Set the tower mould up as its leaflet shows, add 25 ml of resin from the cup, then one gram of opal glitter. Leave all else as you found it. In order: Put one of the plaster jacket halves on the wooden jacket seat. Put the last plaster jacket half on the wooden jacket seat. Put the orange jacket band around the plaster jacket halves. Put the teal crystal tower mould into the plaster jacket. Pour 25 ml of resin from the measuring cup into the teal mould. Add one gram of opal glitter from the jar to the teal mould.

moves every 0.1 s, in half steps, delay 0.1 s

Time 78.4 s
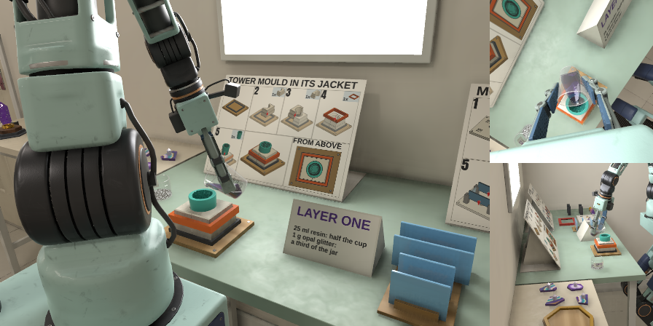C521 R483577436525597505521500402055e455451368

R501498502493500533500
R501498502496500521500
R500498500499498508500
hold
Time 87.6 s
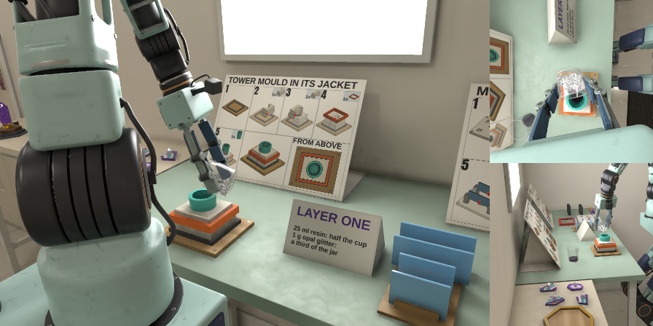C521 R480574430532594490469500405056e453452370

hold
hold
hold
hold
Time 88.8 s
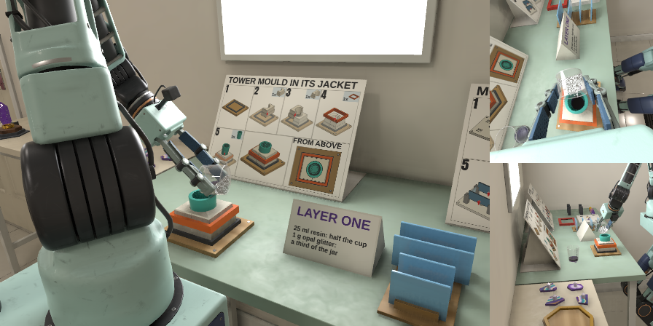C521 R476575431566572479470500405056e439460385

R488496504490500465500
R490498503489500466500
R492498503490500475500
R494500502494500482500
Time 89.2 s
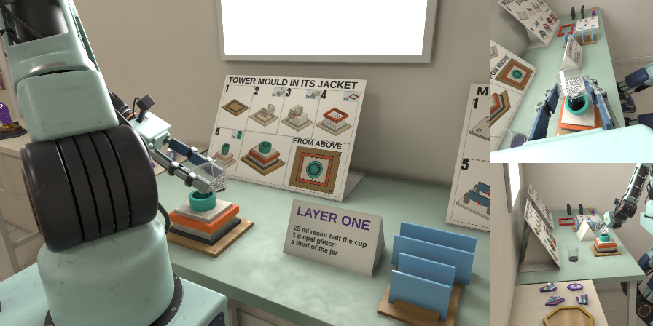C521 R474575432582551474469500405056e427471394

hold
R500500500500498497500
hold
R500500500500500500500
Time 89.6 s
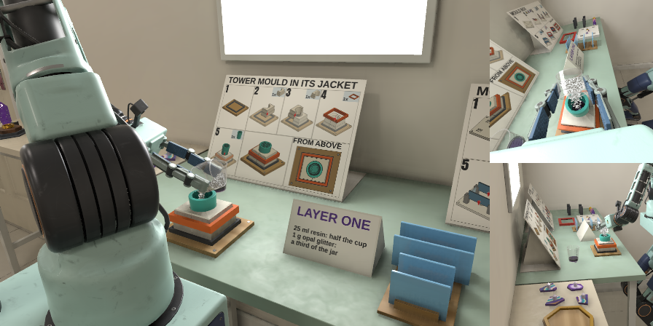C521 R473574432585545474470501405056e423475396

hold
R500500500500500503500
R503500498504500515500
R509502495509500528500
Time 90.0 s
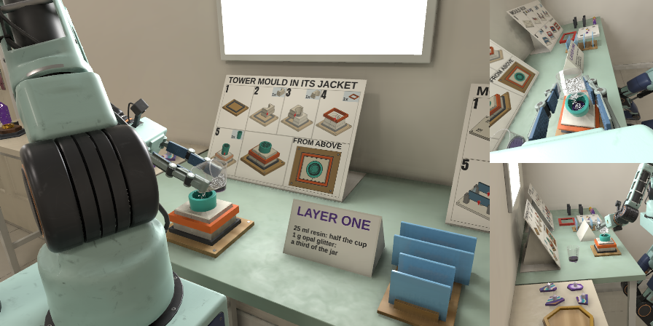C521 R473574432584547474470500405056e423474396

R514502495511500534500
R512502496511500537500
R510504497511500537500
R510504497511500537500
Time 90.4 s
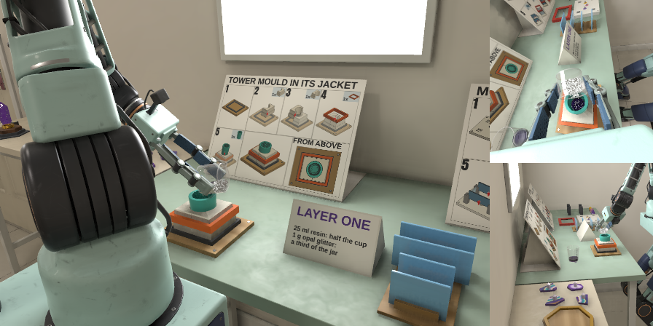C521 R476575432569569479470500405056e434464388

R510502497510500535500
R510500497510502535500
R510498497511502534500
R508498497512500531500
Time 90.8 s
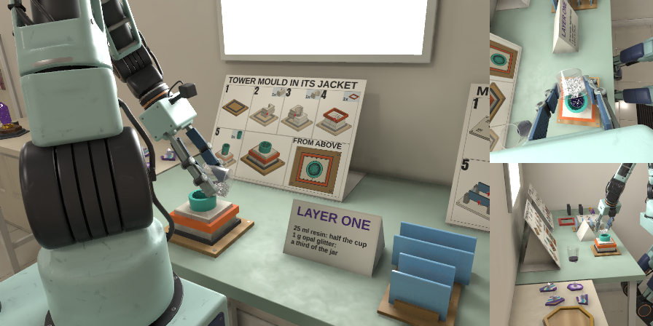C521 R478575431548586484470500405056e445456379

R505498496508500527500
R504498499505500519500
R503500500503500510500
R500500500
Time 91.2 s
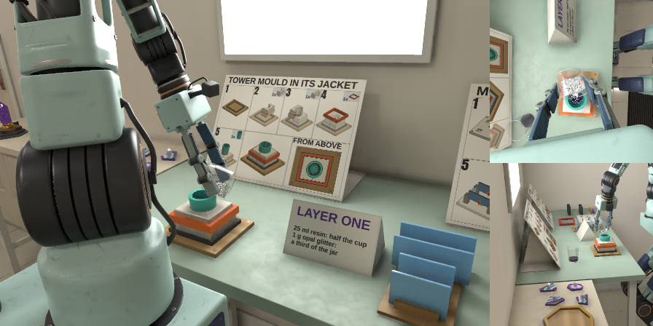C521 R479575430532594490470500405056e453452371

hold
hold
hold
hold
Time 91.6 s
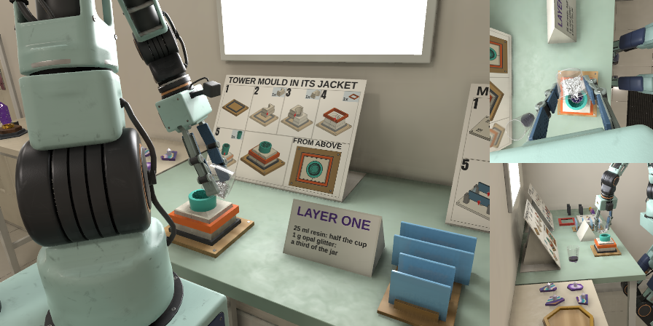C521 R479575430532594490470500405056e453452371

R500478500
R497458502501500502500
R480460523505504516500
R458478547510508533500
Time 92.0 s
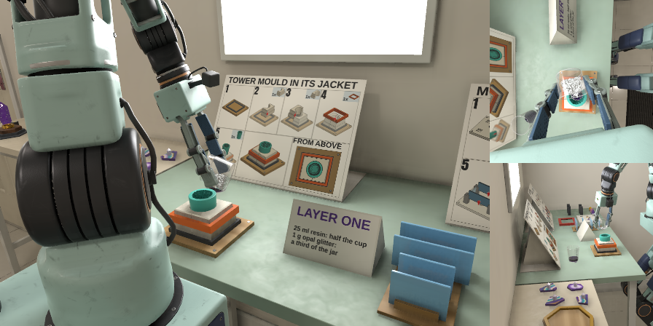C521 R478569431530595491469501405056e454451368

R443500567516510546500
R433516577520512552500
R430524582523512556500
R431526584526512556500
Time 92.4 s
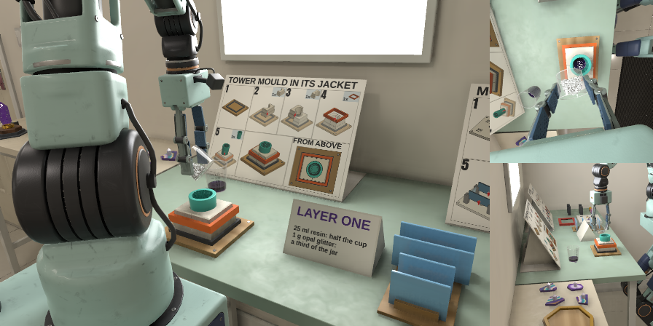C521 R465570446497600501462500408056e457452371

R431526584529512556500
R431524584530514555500
R431524581529514554500
R433526580530514552500
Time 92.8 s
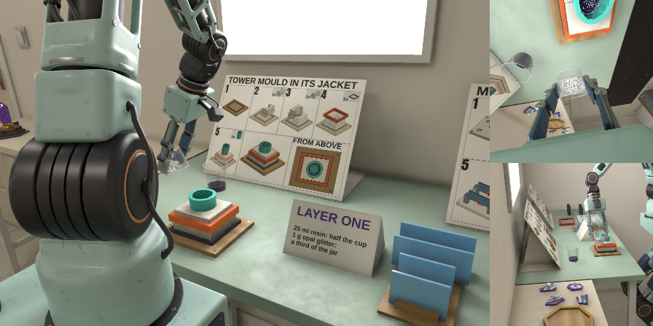C521 R450575464459588521454500411056e464456381

R441538574530512548500
R452554562526512540500
R473572536517508525500e555566564
R490580513
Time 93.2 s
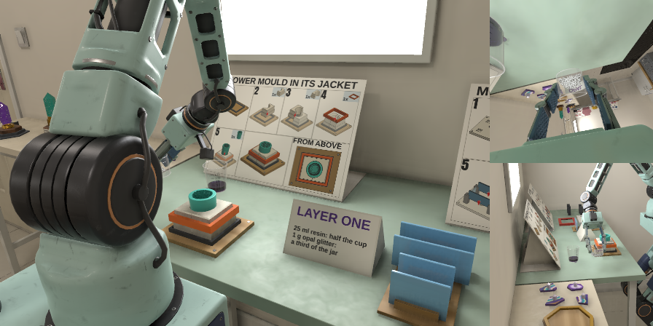C521 R438584478436566540447500415056e478467394

R497566502
R499544498
R500528497
R500520497
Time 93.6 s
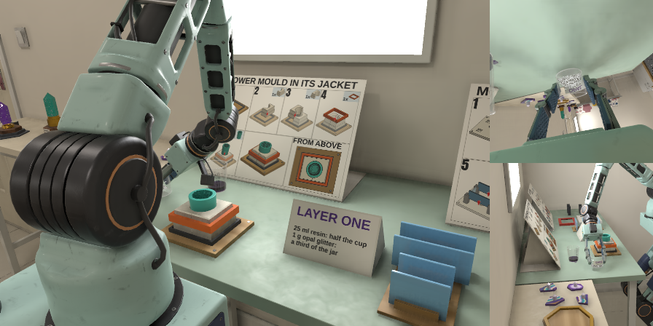C521 R437597479435564542446500416056e484477403

R502512499
R500506500
hold
hold
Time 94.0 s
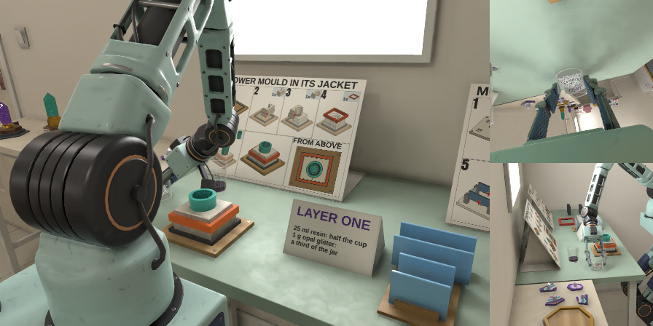C521 R438598479435564542446500416056e485479404

hold
hold
hold
hold
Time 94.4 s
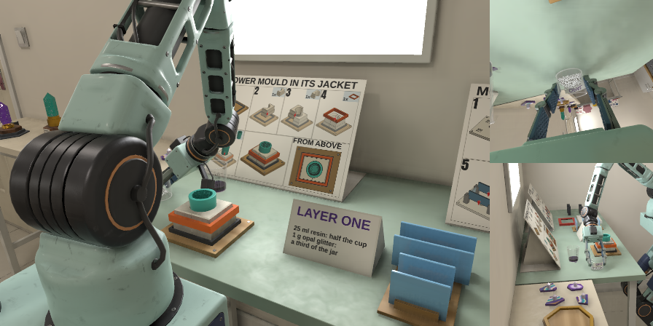C521 R438598479435564542446500416056e485479404

R500502500500500500519
hold
hold
hold
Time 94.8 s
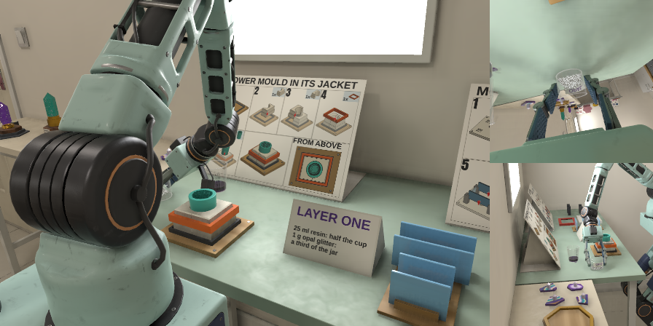C521 R438599479435564542446500416067e485479404

hold
hold
R500490500
R502466499
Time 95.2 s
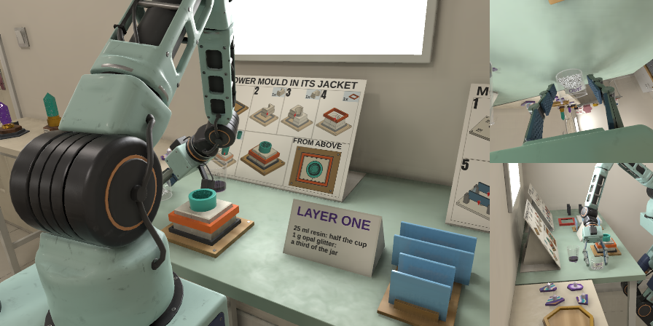C521 R438599479435564542446500416075e485479404

R513446490
R539436475
R563436461
R576442451
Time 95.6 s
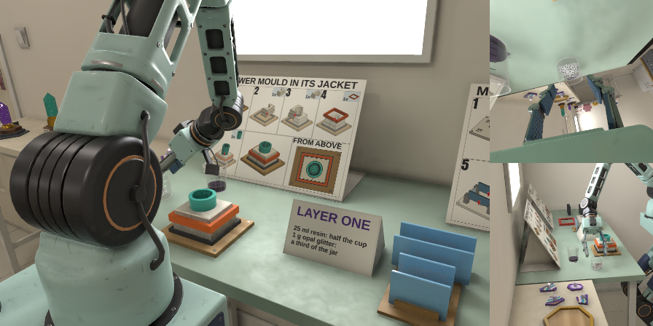C521 R443587475436564542446501416075e483472398

R578448447
R581450447
R574454452
R557464463
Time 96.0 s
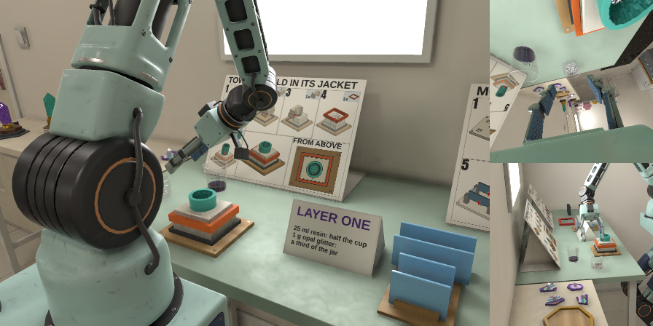C521 R460575464436564542446501416075e485463385

R539478475
R517490489
R504498499
hold
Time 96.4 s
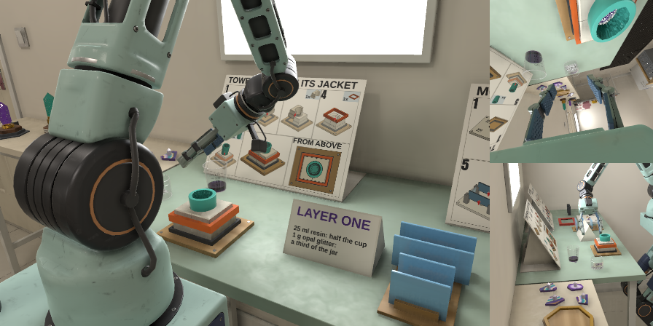C521 R467571460435564542446501416075e485460380

hold
hold
hold
hold
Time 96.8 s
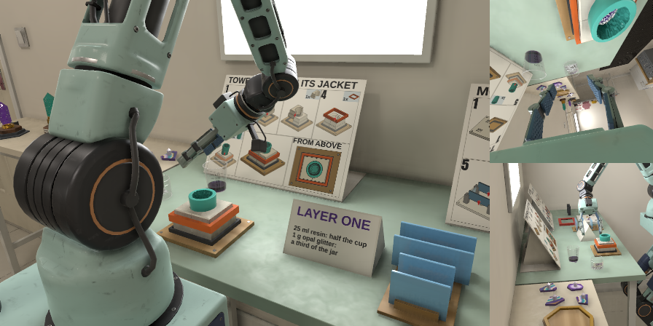C521 R467571460435564542446500416075e485460380

hold
hold
hold
hold
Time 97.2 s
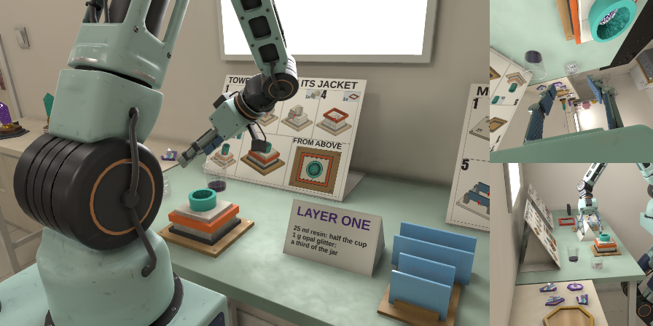C521 R467571460435564542446500416075e485460380

hold
hold
hold
hold
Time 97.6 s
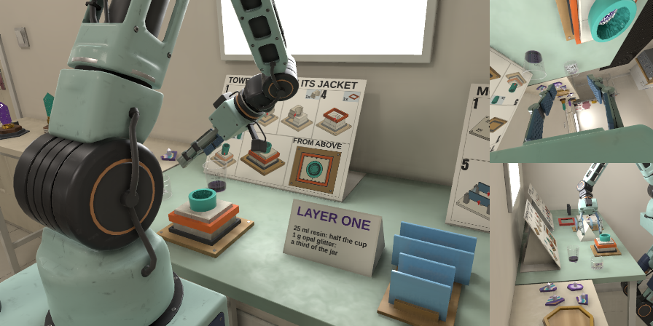C521 R467571460435564542446500416075e485460380

hold
hold
hold
hold
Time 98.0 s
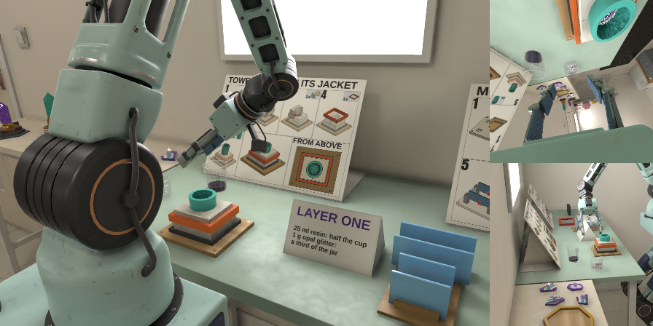C521 R467571460435564542446500416075e485460380

done
